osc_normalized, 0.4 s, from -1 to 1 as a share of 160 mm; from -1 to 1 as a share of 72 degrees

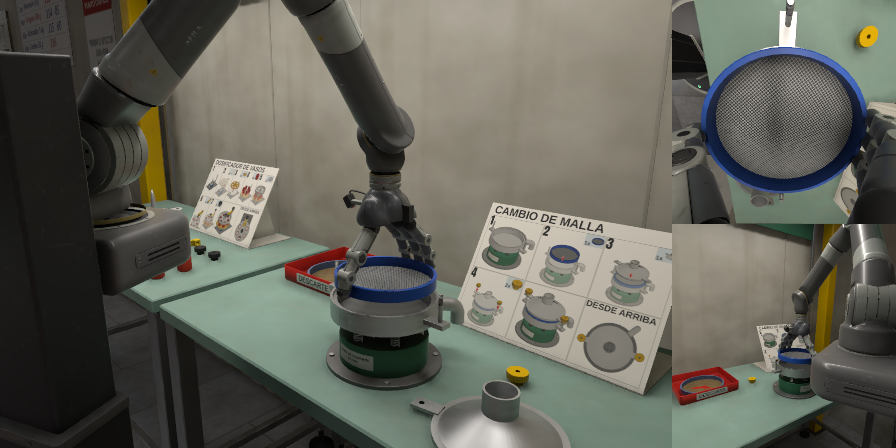R 397 -351 182, 2 1 -100, 91 -41 1, 152, tips 0 -109 165, 30 105 168, 0 109 165, -30 106 167. Base. Camera -536 -652 542, 89 38 -25, 39 -92 -2

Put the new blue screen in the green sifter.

[0.001, 0.001, -0.065, -0.003, 0.001, 0.008, -1.00, 0.000, 0.000, 0.000, 0.000, 0.000, 0.000, 0.000, 0.000, 0.000, 0.000, 0.000, 0.000, 0.000, 0.000, 0.000]
